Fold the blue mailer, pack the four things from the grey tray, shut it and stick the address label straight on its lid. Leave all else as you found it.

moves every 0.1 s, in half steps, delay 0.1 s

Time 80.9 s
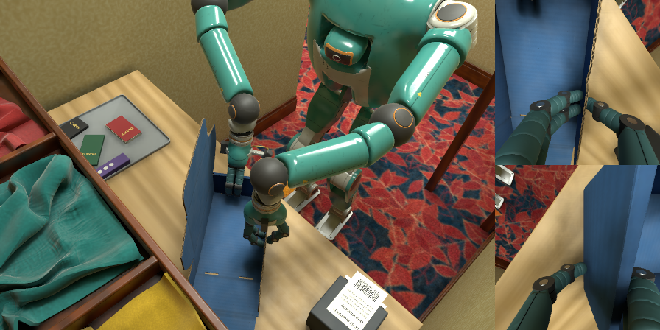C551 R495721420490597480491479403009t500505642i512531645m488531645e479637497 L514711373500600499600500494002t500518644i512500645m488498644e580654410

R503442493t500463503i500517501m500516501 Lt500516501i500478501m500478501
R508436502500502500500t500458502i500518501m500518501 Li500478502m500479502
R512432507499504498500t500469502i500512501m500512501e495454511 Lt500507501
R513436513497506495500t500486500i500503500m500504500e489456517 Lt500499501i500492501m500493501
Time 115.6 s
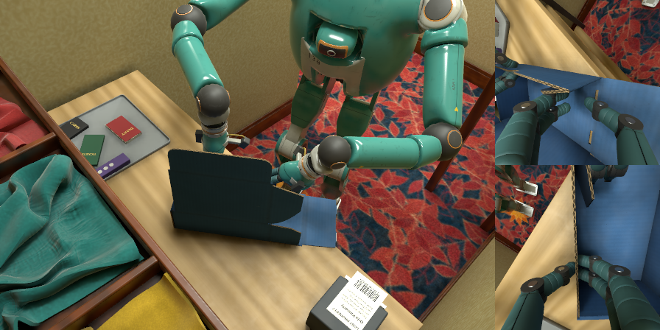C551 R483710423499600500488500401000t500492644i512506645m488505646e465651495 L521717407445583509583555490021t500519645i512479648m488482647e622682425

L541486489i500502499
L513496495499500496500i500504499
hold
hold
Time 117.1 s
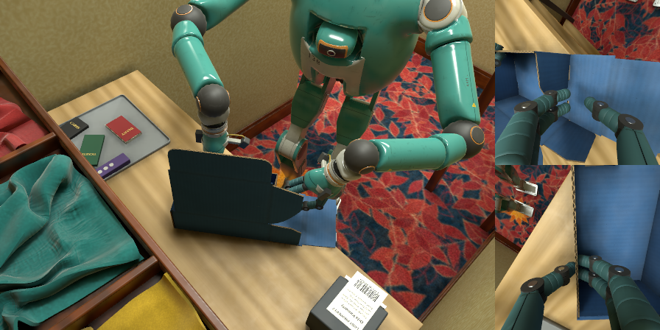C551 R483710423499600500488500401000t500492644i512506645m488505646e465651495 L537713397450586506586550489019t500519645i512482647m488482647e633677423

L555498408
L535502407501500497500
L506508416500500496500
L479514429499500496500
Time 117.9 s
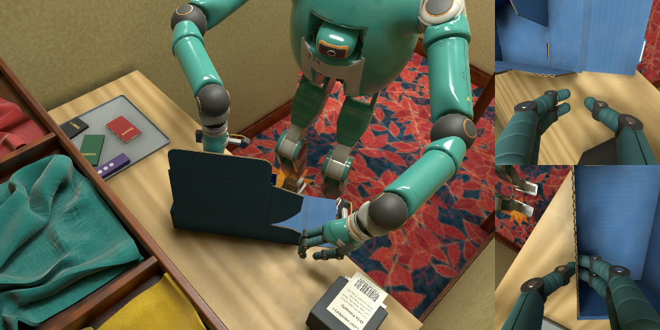C551 R483710423499600500488500401000t500492644i512506645m488505646e465651495 L541715366452587507587549489019t500519645i512482647m488482647e618668418

L499510543
L516506558
L511504567501500502500
L495502571
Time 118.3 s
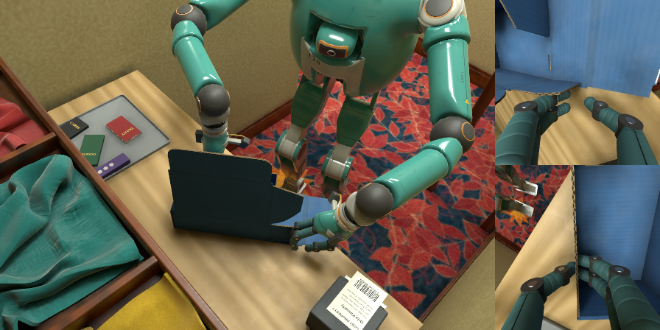C551 R483710423499600500488500401000t500492644i512506645m488505646e465651495 L540718375453588505587547488019t500519645i512482647m488482647e624673420

L475502568499500503500i500501500
L460502558494500502500e500512506
L444500543489502504500
L435498527483502506500
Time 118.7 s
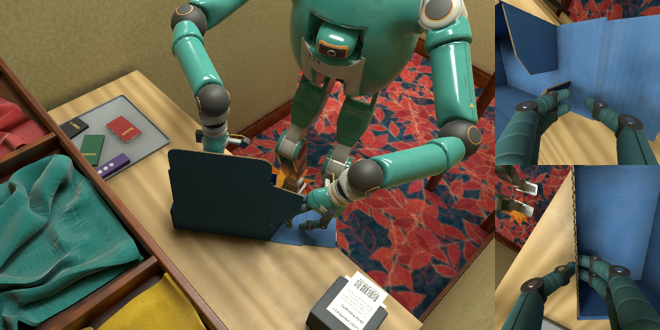C551 R483710423499600500488500401000t500492644i512506645m488505646e465651495 L535718389451587503586549487019t500519645i512483647m488482647e629677422

L431498509480502510500i500499500
L430496491478502515500
L434496474482502515500
L443496464490502512500m500498500
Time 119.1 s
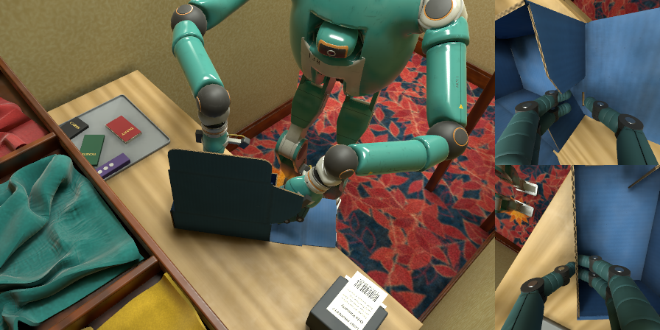C551 R483710423499600500488500401000t500492644i512506645m488505646e465651495 L521717392445583491582553479018t500519645i512483647m488483646e622679423

L466498472494502507500
hold
Lm500498501
hold
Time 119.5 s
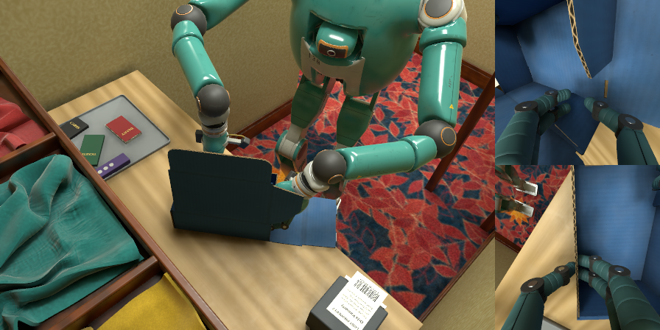C551 R483710423499600500488500401000t500492644i512506645m488505646e465651495 L513716387440579488579556474019t500519645i512483647m488483646e616679424

hold
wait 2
L504504500502500499500
L531506520508498493500
L560506535516496485500
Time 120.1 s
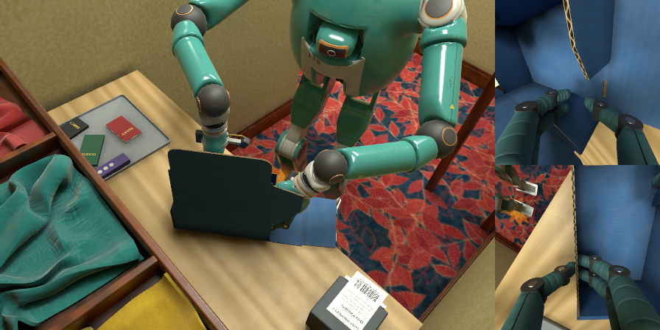C551 R483710423499600500488500401000t500492644i512506645m488505646e465651495 L514716388441580489579555475020t500519645i512483647m488481647e616679424

L570494520528498485500
L558480501536500488500m500501500
L535484495527500492500
hold
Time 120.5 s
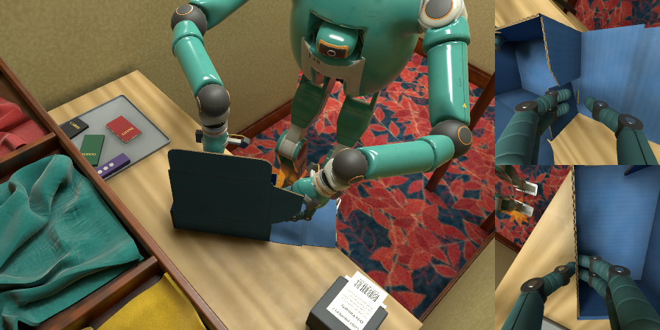C551 R483710423499600500488500401000t500492644i512506645m488505646e465651495 L528714392449586504585551487019t500519645i512483647m488481647e624677422

L499500498
hold
hold
hold
L545498495501500502500t500508500i500492500m500492500
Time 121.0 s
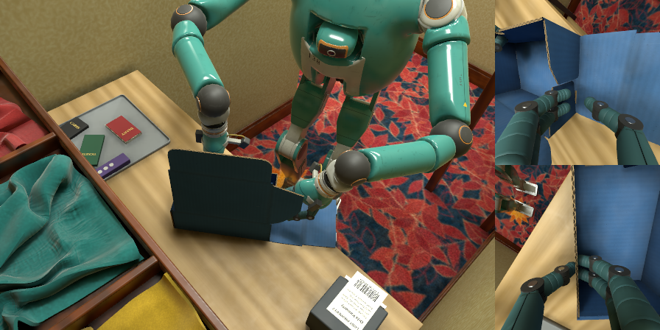C551 R483710423499600500488500401000t500492644i512506645m488505646e465651495 L528714392450586506585551488019t500519645i512483647m488482647e623676422

L591496493501500504500t500517500i500483500m500484500
L611498494503500507500t500519500i500481500m500481500
L607502495502500510500
L607510495502500510500
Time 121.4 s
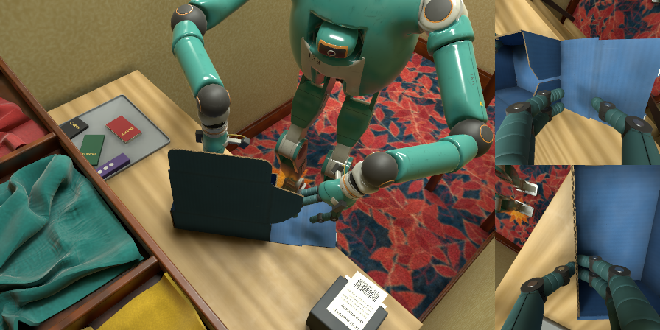C551 R483710423499600500488500401000t500492644i512506645m488505646e465651495 L544713391447584507584554489045t500532646i512469647m488470647e639677423

L606522496503502514500
L595544498505502518500
L584564500503500520500
L561574502504500522500
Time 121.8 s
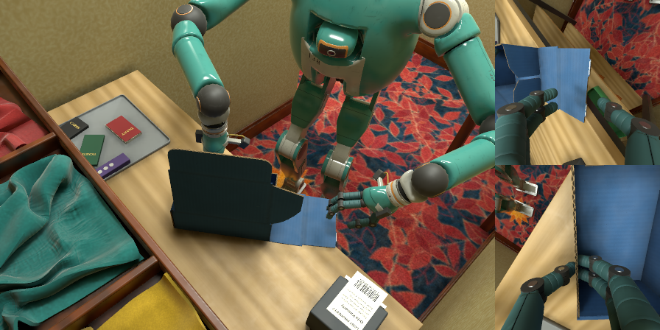C551 R483710423499600500488500401000t500492644i512506645m488505646e465651495 L566717391438578508577562489059t500539646i512463647m488462647e660679432

L534572506503500525500
L509564513502500523500
L492554518503500518500
L475542512502500510500
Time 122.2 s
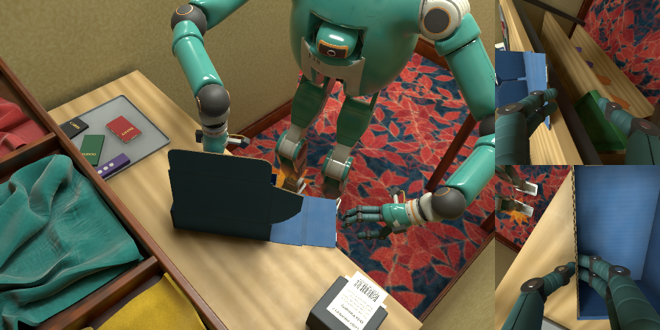C551 R483710423499600500488500401000t500492644i512506645m488505646e465651495 L575732393426566510565575490059t500539646i512463647m488462647e666689444

L464530507501500504500
L467498504e489498489
L477468502e503484486
L476450505
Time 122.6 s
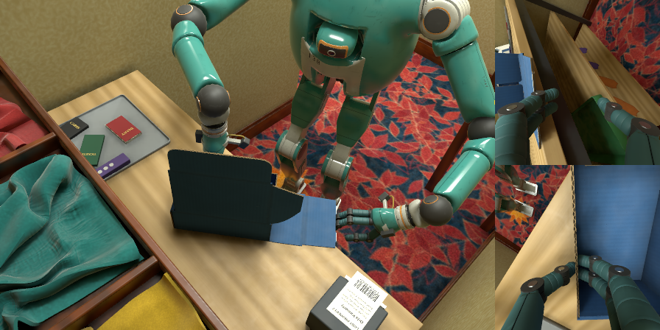C551 R483710423499600500488500401000t500492644i512506645m488505646e465651495 L570737395422562511561579491057t500539646i512465647m488463647e663693445

L472444504i500495500m500498500
L470440505500500496500i500495500m500497500
L468436506500500494500i500495500m500497500
L462432506499502492500
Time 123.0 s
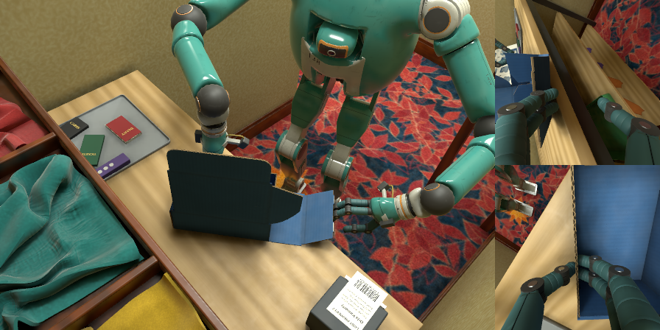C551 R483710423499600500487500401000t500492644i512506645m488505646e465651495 L566725395422561510561579492058t500539646i512464646m488463647e664689442

L453430507499502492500m500498500
L443430507500500494500
L436434507499500492500
L429440506498500488500m500501500
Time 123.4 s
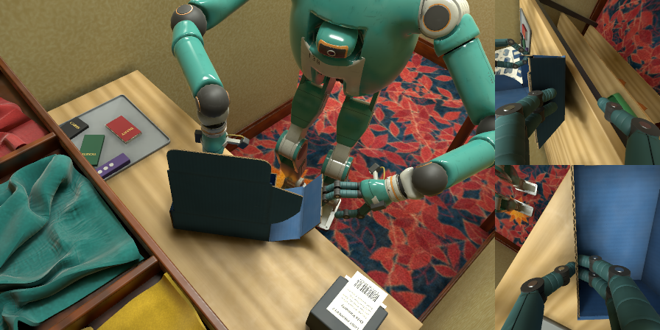C551 R483710423499600500487500401000t500492644i512506645m488505646e465651495 L556710397425565510564576491060t500539646i512461646m488462647e660683435

L426448503499500485500m500501500
L423460502499500487500i500500501
L420472505498502490500
L414490511499502487500i500492501
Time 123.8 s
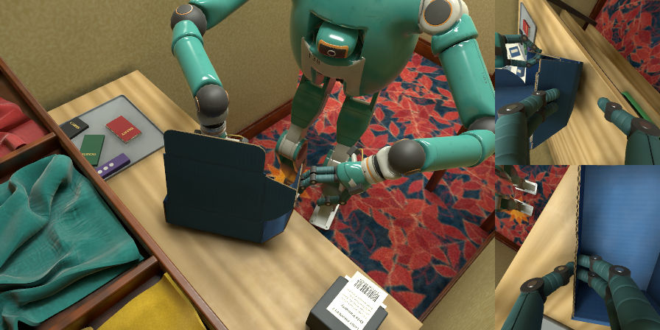C551 R482710424498600501487501401000t500490645i512506645m488503645e465651495 L542698396430571509570570491056t500539646i512468646m488463647e646677425

L409506514497502482500i500485502m500498500
L430518497494500468500i500491501
L447528490493500460500i500494500
L462542489493500460500
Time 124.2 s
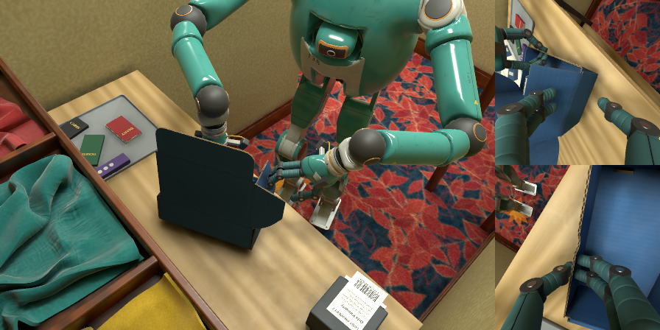C551 R483711423499600500487500401000t500490646i512507645m488502645e465651495 L526698398441580508579560489060t500539646i512461647m488463647e627672420

L474556489495498465500
L492562490496498474500i500501500
Ri500479490 L506564493497500480500i500504500
L509544496i500505500m500504501
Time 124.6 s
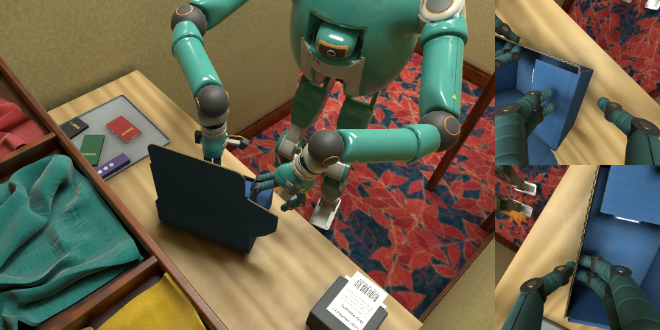C551 R483710423499600500487500401000t500491645i512508646m488502645e465651495 L520707395462592504592538488063t500539646i512457647m488459646e611667419

L506524500500500494500m500507501
L506514498i500504500m500509501
L506510498i500504500m500510500
Lm500510500
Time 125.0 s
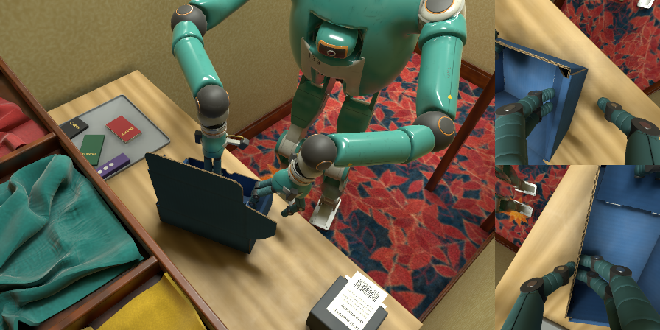C551 R483710423499600500487500401000t500491645i512508646m488502645e465651494 L520712395466594503593534487063t500539646i512460647m488457647e609668419

Li500503500m500510500
Li500503499m500511499
Lm500511499
Rt500525486i500478489 Lm500511499
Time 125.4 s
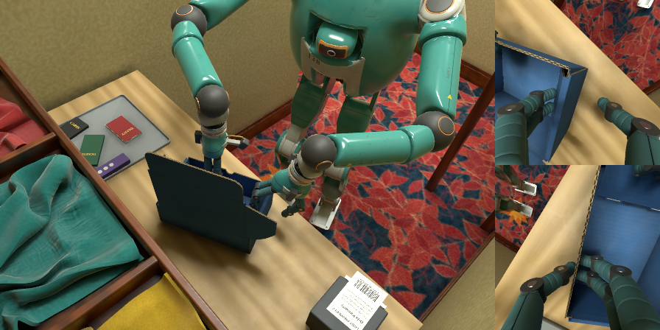C551 R483710423499600500487500401000t500491645i512508646m488502645e465651494 L520712395466594503593534486061t500539646i512463647m488459647e609668419

Lm500510499
Lm500511499
L505508496t500498500i500503500m500506500
L488508479502512499500t500495500i500505500m500502500
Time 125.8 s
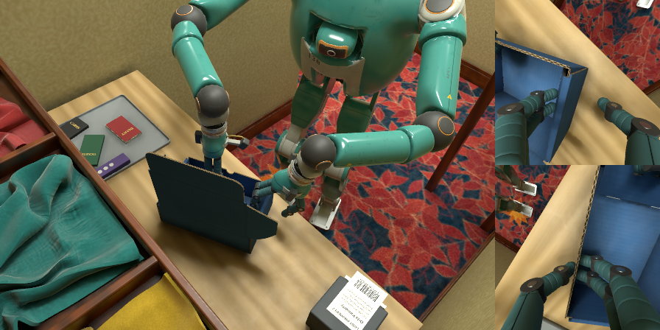C551 R483710423499600500487500401000t500491645i512508646m488502645e465651494 L520712395466594503593534486059t500539646i512464646m488461646e609668419

L468508457502528499500m500500501
L469510458499526496500t500495500i500499500m500499500
L484512476496514495500t500495500
L494516483493506494500t500495500
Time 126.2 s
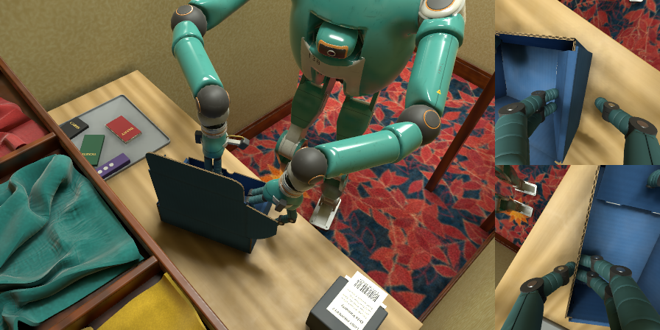C551 R483710423499600500487500401000t500491645i512508646m488502645e465651494 L515713389469595508591532473053t500534646i512465646m488461647e598663421

L494518485492504495500t500495500
L492518486492504495500t500495500i500500501
L492518486493504494500t500495500
L492516486493506492500t500495500
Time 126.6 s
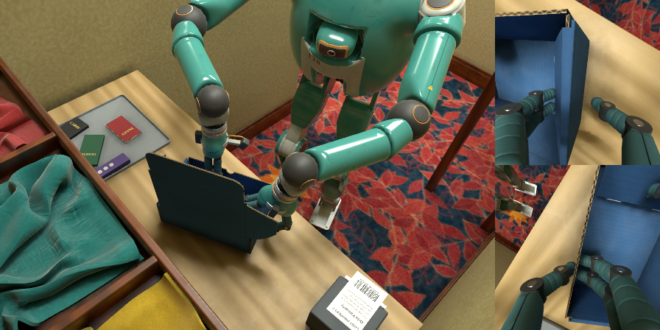C551 R483710423499600500487500401000t500491645i512508646m488502645e465651494 L514716386473596505591527467050t500528646i512462646m488460647e593662422

L492514486493506492500t500495500i500501500
L498512490t500495500i500501500
Ri500477488m500481489 L502506495497500499500t500495500i500500499
L505504496t500495500
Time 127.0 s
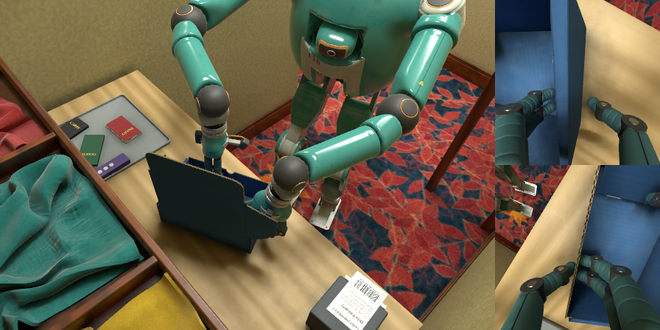C551 R483710423499600500487500401000t500491645i512508646m488502645e465651494 L513719383477597502590522463045t500522646i512460647m488460647e588660424

Lt500495500
L503502497t500495500i500501500m500501500
L503502497t500495500i500501500m500501500
L503504497t500495500m500501500
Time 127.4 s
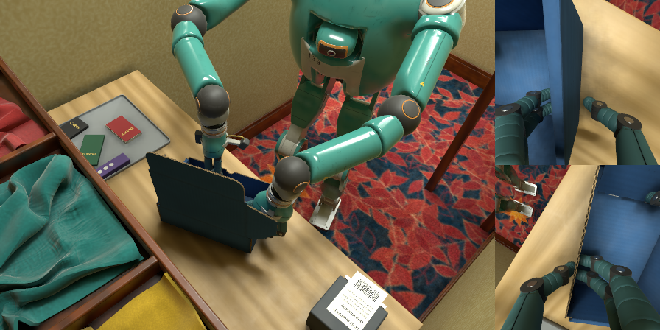C551 R483710423499600500487500401000t500491645i512508646m488502645e465651494 L514719383477597501590522463041t500516646i512458646m488459647e589660424

L503504497t500495500i500501500m500501500
Rt500524487 L505502496t500495500m500501500
Lt500495500i500501500m500501500
L504502499t500495500i500501500m500501500
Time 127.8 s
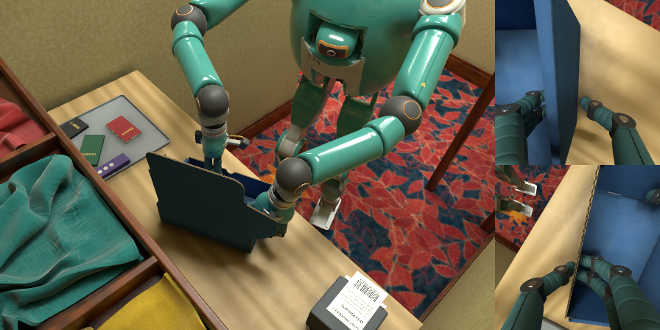C551 R483710423499600500487500401000t500491645i512508646m488502645e465651494 L514719382477597501590522463035t500511646i512457646m488458647e589661423

L504504499t500496498i500505500m500504500
L505504496t500489493i500512499m500512499
Lt500481488i500520497m500520497
L503502497t500480487i500522496m500522496
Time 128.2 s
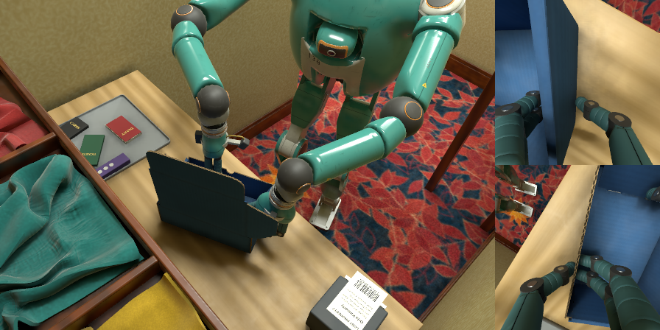C551 R483710423499600500487500401000t500491645i512508646m488502645e465651495 L515720382477597501590522463027t500504643i512459646m488460647e590661423

Lt500483490i500521496m500521496
Lt500483490
Lt500483490i500519496m500519496
Lt500482489m500518496
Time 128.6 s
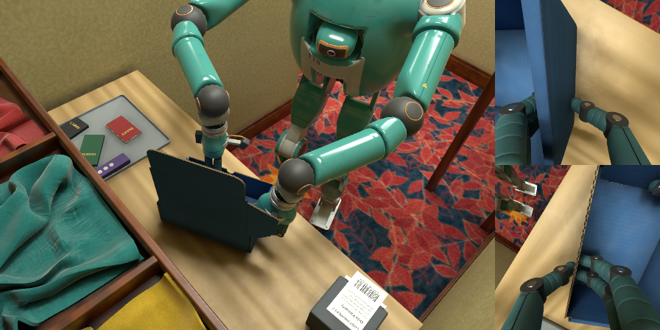C551 R483710423499600500487500401000t500491645i512508646m488502645e465651495 L515720382477597501590522463012t500498641i512468645m488469646e590661423

Lt500481489i500516497
Lt500483490i500513497m500513497
Lm500514496
Li500515496m500516496
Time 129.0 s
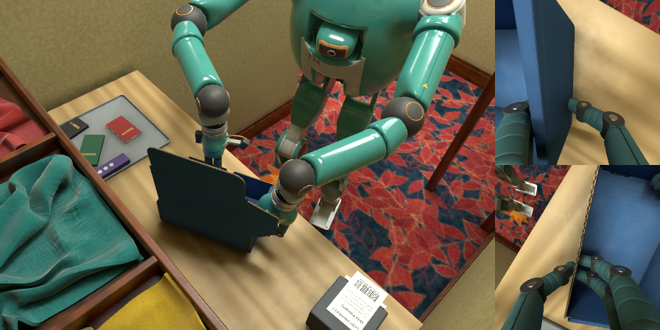C551 R483710423499600500487500401000t500490645i512508646m488502645e465651495 L516720382477597501591521463003t500493640i512473645m488473645e591661423

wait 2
L496504501
L496508501
L498510501
L498512501
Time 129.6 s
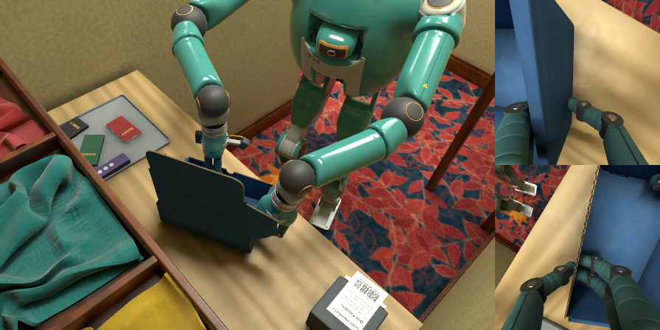C551 R483710423499600500487500401000t500491645i512508646m488502645e465651495 L516720381477597501591521463003t500493641i512473645m488473646e591661423

L501514502
L501516502
L501520502
L501524502
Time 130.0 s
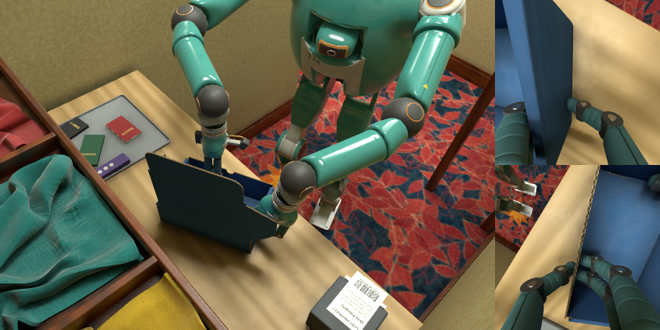C551 R483710423499600500487500401000t500491645i512508646m488502645e465651494 L516721381476597501590522463002t500493640i512473645m488473646e591662423

L503526501
L503528501t500486491i500517496m500518495
hold
hold
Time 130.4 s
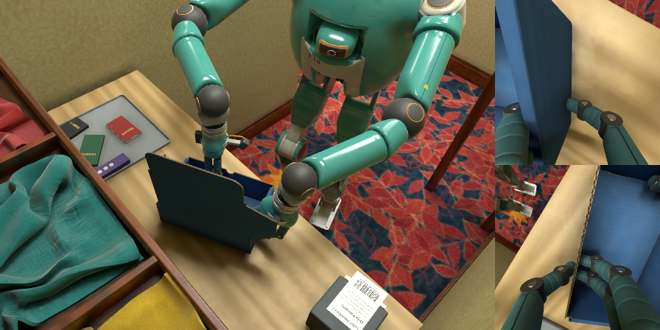C551 R483710423499600500487500401000t500491645i512508646m488502645e465651494 L516722381476597501590523463002t500492640i512472645m488472646e591662423

hold
L500516500t500491495i500509498m500509498
L499506498t500499500i500501500m500501500
Rt500523488i500476487m500480489 L499498496t500502500i500499500m500499500
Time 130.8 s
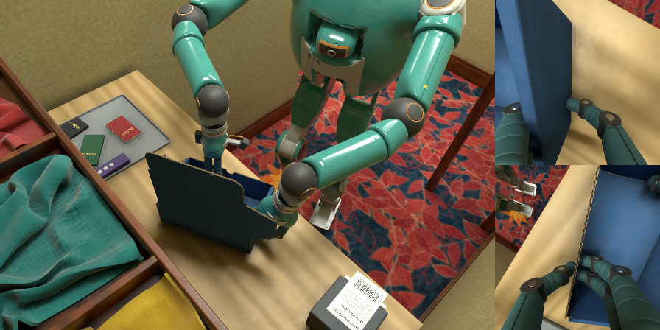C551 R483710423499600500487500401000t500491645i512508646m488502645e465651494 L516722381476597501590523463003t500492640i512472645m488472646e591662423

L496486495t500503500i500498500m500498500
L490470497t500504500i500497500m500497500
L488456502t500514502i500492500m500492500
L494446507t500533504i500484501m500484501
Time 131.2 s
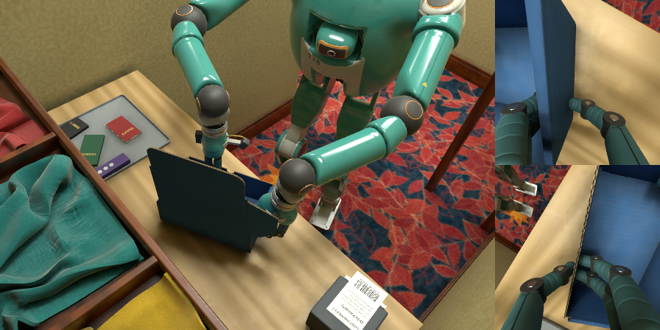C551 R483710423499600500487500401000t500490645i512507645m488501645e465651495 L515717381477597501590522463011t500497641i512469646m488469646e590660423

L500438506t500548501i500477501m500477501
L509432507t500534502i500479500m500480500
L512432508t500522501i500489500m500489500e523470482
L508458505t500507501i500498500m500499500
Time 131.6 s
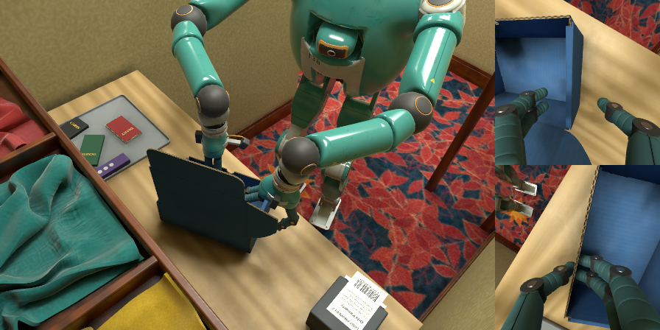C551 R483710423499600500487500401000t500490645i512507645m488501645e465651495 L516702383477597501590522463077t500540645i512446647m488446647e592655421

Li500504500m500504500
Li500506500m500506500
L499502498i500507500m500507500
Li500507500m500507500
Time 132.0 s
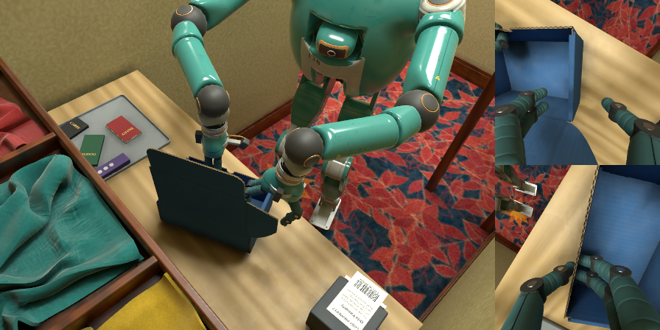C551 R483710423499600500487500401000t500490645i512507645m488501645e465651495 L517699383477597501590521463078t500545646i512449647m488449647e594652419

Li500506500
R501516504 L500502500
R502516506 L499502503 B501500500
R502516510 L498502505 B503501501
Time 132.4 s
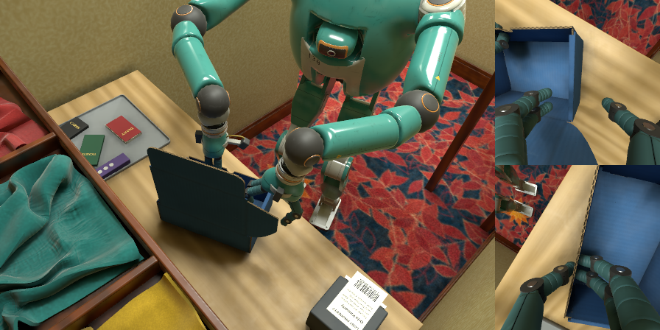C551 R483710423499600500487500401000t500490645i512507645m488501645e465651495 L517699383477597501590522463073t500545646i512455647m488455647e594652419

R501516513502500499500 L497502508 B505501502
R502516516 L498502511500502500500 B506501503
R501516519502500499500 L499504515 B507501504
R502516523 L498502518 B508501504
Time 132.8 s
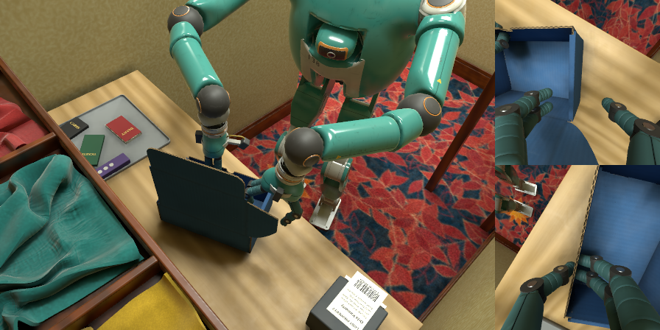C551 R483710423499600500487500401000t500490645i512507645m488501645e463651494 L517699383477597501590521463073t500545646i512455647m488455647e595653417

R504516526502502499500 L499502520502502499500 B509501504
R502516529 L498502522 B510501505
R501516532 L496502525500502500500 B512501505
R502516533502502499500e482502521 L497502527500504500500 B513501506
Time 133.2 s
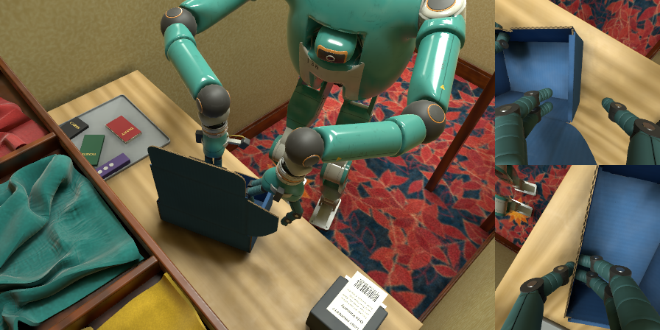C551 R483710423499600500487500401000t500490645i512507645m488501645e458652493 L517699383477597501591521463073t500545646i512455647m488455647e597655413

R502516535 L496502529 B513502506
R501516538504502499500 L496502531 B514502506
R502516542 L497502533500502500500 B515502507
R502516542502502499500 L497502533500504500500 B515502508
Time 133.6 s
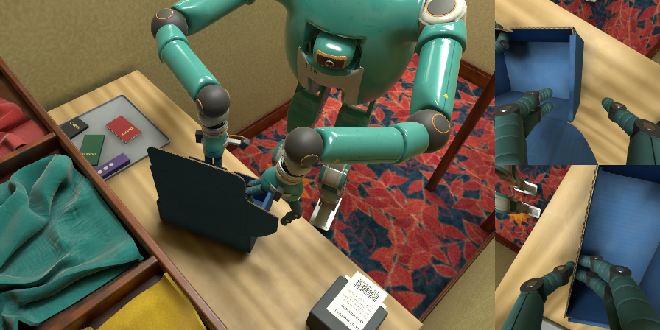C551 R483710423499600500487500401000t500490645i512507645m488501645e453651490 L517699384477597501591521464073t500545646i512455647m488455647e598657408

R501516542 L496502533502504499500 B516502507
R502516544502502499500 L497500535502504499500 B516502507
R502516544 L495500535 B516502508
R501516544502502499500 L495502537500502500500 B516502508
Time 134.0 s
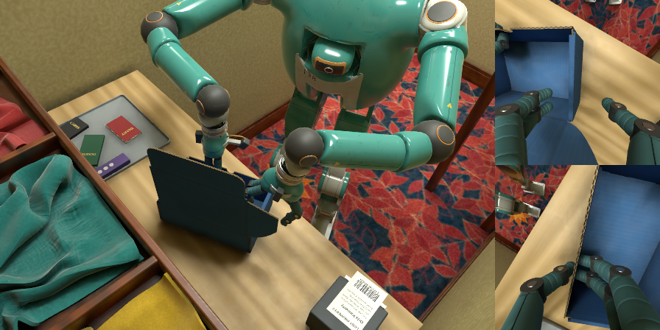C551 R483710423499600500487500401000t500490645i512507645m488501645e447651487 L517699383477597501590521463073t500545646i512455647m488455647e600659402

R502516546502502499500 L497502537500504500500 B517502508
R501516546504502499500 L497502537 B517502507
R500516542504502499500 L496502535502502499500 B516502507
R500516544502502499500 L496500535502504499500 B516502507
